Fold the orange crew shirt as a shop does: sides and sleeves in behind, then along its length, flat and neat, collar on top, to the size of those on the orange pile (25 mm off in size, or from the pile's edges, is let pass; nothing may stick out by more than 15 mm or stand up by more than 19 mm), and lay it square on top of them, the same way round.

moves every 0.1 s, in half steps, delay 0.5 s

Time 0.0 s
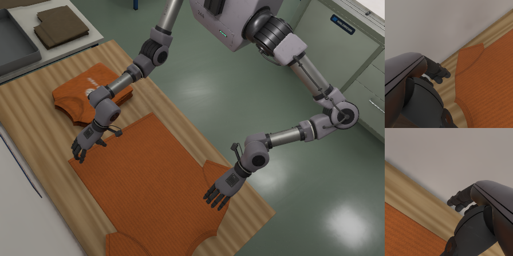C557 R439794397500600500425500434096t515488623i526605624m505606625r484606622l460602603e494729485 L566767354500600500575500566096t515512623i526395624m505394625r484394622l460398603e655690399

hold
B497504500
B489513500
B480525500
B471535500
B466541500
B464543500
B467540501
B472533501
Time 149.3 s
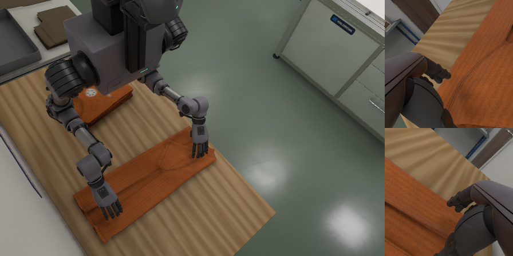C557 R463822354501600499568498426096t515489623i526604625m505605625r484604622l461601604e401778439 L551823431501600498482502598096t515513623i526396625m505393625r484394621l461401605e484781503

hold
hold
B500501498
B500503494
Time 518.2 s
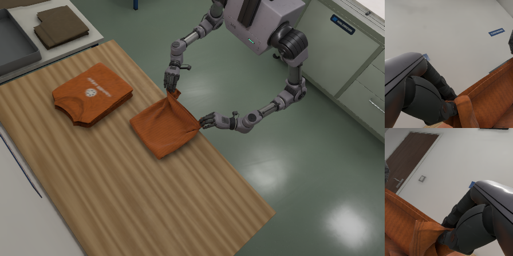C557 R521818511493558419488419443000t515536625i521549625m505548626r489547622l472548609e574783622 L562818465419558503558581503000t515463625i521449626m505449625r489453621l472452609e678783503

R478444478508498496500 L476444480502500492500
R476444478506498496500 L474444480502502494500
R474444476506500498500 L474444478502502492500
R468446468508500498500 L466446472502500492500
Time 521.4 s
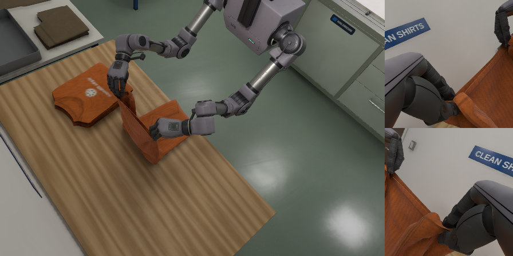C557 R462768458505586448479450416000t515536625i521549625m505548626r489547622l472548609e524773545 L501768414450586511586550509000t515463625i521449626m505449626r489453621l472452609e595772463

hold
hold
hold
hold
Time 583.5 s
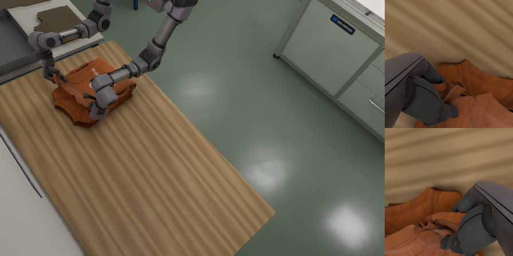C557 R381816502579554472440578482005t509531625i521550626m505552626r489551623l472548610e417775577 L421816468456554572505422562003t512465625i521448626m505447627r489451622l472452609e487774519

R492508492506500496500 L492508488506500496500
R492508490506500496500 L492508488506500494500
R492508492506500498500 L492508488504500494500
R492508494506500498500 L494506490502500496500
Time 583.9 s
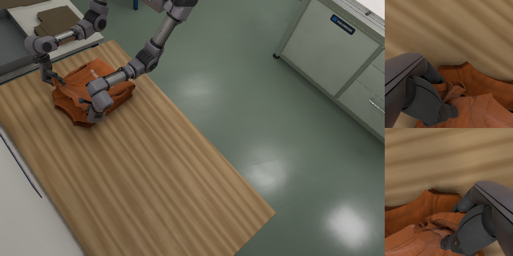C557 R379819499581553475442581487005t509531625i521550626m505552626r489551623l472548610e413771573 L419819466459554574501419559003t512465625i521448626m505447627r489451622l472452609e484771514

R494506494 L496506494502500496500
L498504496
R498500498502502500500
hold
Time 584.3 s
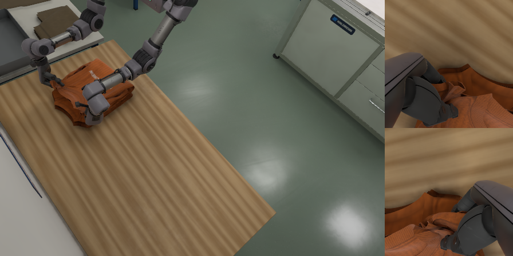C557 R377820497582552477445583490005t509531625i521550626m505552626r489551623l472548610e409768569 L417821463461552576498417555003t512465625i521448626m505447627r489451622l472452609e480767509

R500500500
hold
hold
hold
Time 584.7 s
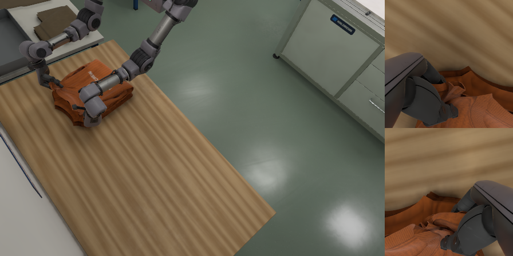C557 R376821496583552478446584492005t508531625i521550626m505552626r489551623l472548610e408767567 L416821462462551577496416554003t512465625i521448626m505447627r489451622l472452609e479766507

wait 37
Rt511542481i498479490 Lt508462481m500512493
R502500500t509530488i499490495m500497497r500501499l499506501 L500498500t506473488i499512494m500504496r500497499l498493502
R502498500t507504498i501513501m500516500r498518501l495523502 L500498502t503501498i501485502m500485500r498479502l496482503
R504498502t506481500i503530501m500528501r498527500l493534500 L500498504t503524500i503473500m500472500r497469501l494471501
R504498502t506475500i503528500m500523500r497528498 L500498504t502529500i503471499m500477499r497471499l494472499
R504500502t502474499i502523498m500520499r498523497l497514498 L500500504t501526500i502479498m500481499r498481497
R506500502t501489499m500519498r499512497l499506499 L500502506t500510499i501491499m500482498r499490497l498491498
Rt500498499i500504499m500519498r499511498 L502502506t500502500m500482499r499491498
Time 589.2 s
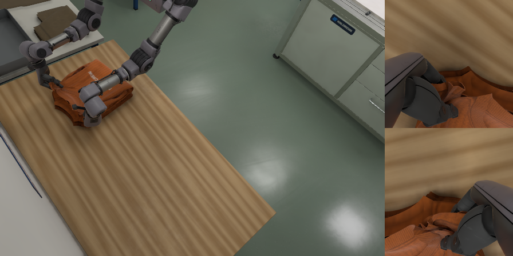C557 R377821496583552478446584493007t510533624i521554626m505557626r488557624l470556611e408767567 L416821463462552577496416555005t513463624i521445626m505443626r489444623l470444611e479766508

R502504506t500501500m500518499 L506500504m500482499r499492499
R500502510m500517500r499507500 L510502500m500484500
R496502514500498498500m500516500 L514502498m500485500r500496500
R492502516m500515500r500503501 L516502496r500498501
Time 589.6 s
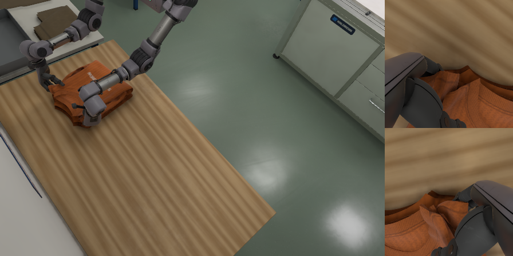C557 R377820496583552478446584493057t515508624i524584625m505577624r486582621l464583610e409767568 L416820463462552576496417555057t515491624i524416626m505423624r486419621l464417610e479766509

R490502518m500513500 L518500494r500500501
R488502520m500510501r500497501 L522500492m500490501r500504501
R488500518m500506501r500495501 L520498492m500494501
R488500518m500505502 L520498492m500496502r500503500
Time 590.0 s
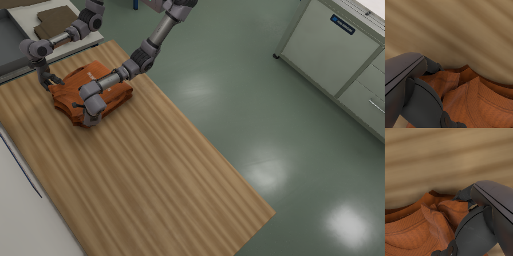C557 R377819497583552478446584492061t516509624i524584625m505585624r485588620l464585610e409768568 L417819463462552576496417555061t515491625i524416626m505415624r486412620l464415609e480767509

R488498516m500501502r500497500 L520498492m500499501r500502500
R488494514m500495501 L518496490m500503501
R486494514m500491500r500499500 L516494488m500508500
R484494514m500491499 L516494488m500508500
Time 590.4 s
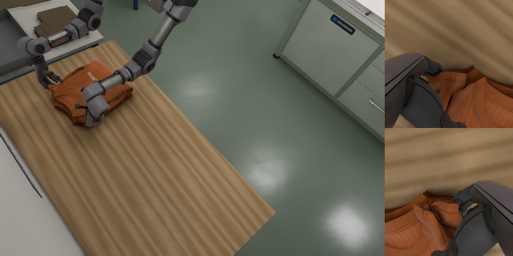C557 R374818500583552478446584492064t516509624i524584625m505591624r485589621l464585610e408768570 L420818461462552576496417555064t515491625i524416626m505408624r486413621l464415609e482767508

R484492516 L518492490m500506500
R484490516 L518490490m500503500
R484490516 L520490486
R482492514 L520490484
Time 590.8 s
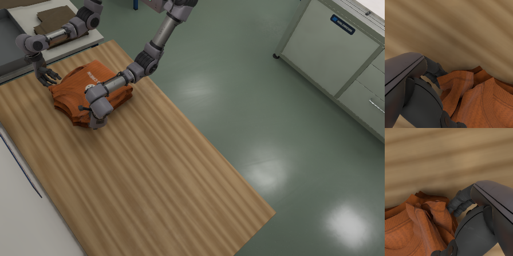C557 R371817504583551478446584492063t516509624i524584625m505590626r486585621l464585610e405769573 L424817459462552577496416555064t515491625i524416626m505409626r486416621l464415609e485768506

R480492514 L518492484
R480492516 L518492484
R484492514 L516492488
R488494510 L512494492
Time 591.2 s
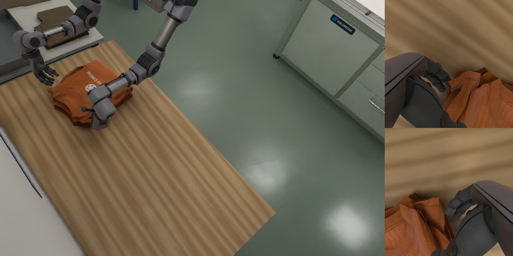C557 R368815507583551478446584492061t516509624i524584625m505585625r486584622l464585610e402769575 L429816456462552577496416555061t515491625i524416626m505415626r486416621l464415609e488768504

L506498496
hold
hold
hold
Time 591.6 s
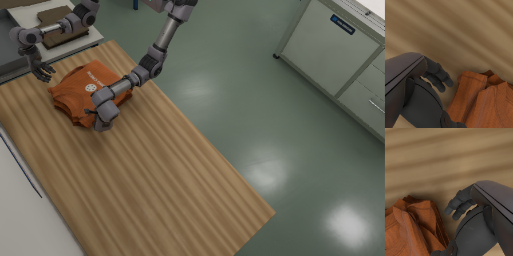C557 R364814510583551478446584492061t516509624i524584625m505585625r486584622l464585610e399769577 L432814453462552577496416555061t515491625i524416626m505415626r486416621l464415609e491768502

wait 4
R508498492 L492502508
R516494484500500502500 L486502516
R518492480 L484502518
R518494480 L484502516498500500500
R518494480500502502500 L484504516
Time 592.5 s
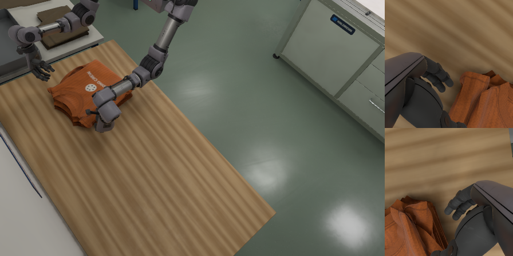C557 R363813511583551478446584492061t516509624i524584625m505585625r486584622l464585610e399769578 L433813452462552577496416555061t515491625i524416626m505415626r486416621l464415609e491768501

R518496482 L486504516
R518502484 L488504516
R514508488 L488504512
R512510490 L488506508
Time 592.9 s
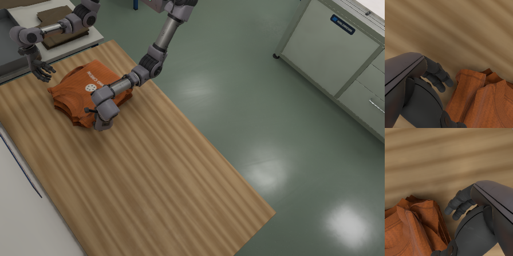C557 R366812508583552478445583492061t516509624i524584625m505585625r486584622l464585610e402769575 L430814455462552576496416555061t515491625i524416626m505415626r486416621l464415609e489769504

R512510490 L488506510
R512510490 L488504510
R512510490 L488506510
R510508492 L490504508
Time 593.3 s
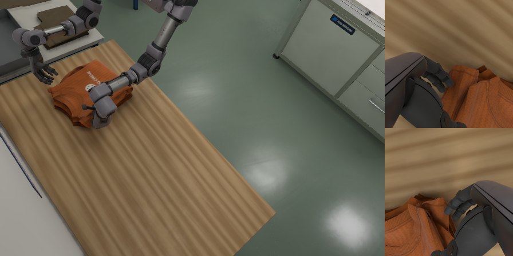C557 R370812504582553478445583493061t516509624i524584625m505585625r486584622l464585610e405769573 L427815459462552576496417555061t515491625i524416626m505415626r486416621l464415609e487770507

R508506494 L490502508
R508504494 L488500508
R508504494 L488500510
R508504494 L488500508
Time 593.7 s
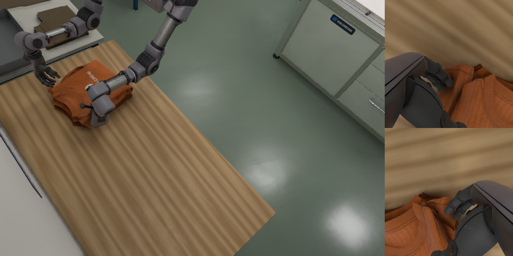C557 R372814502582553478445583493061t516509624i524584625m505585625r486584622l464585610e406769572 L425816460462552576496417555061t515491625i524416626m505415626r486416621l464415609e486769508

R510504494 L488502508
R508504494 L490502508
R506504494 L492500508
R504502496m500500501
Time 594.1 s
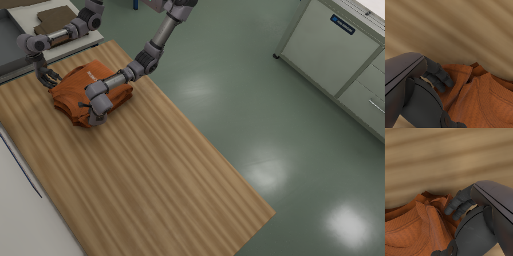C557 R374815500582553478445583493061t516509624i524584625m505585625r486584622l464585610e408769570 L422816463462552576496417555061t515491625i524416626m505415626r486416621l464415609e484769510

Ri500500501
hold
Lm500501499
Ri500501500m500501500
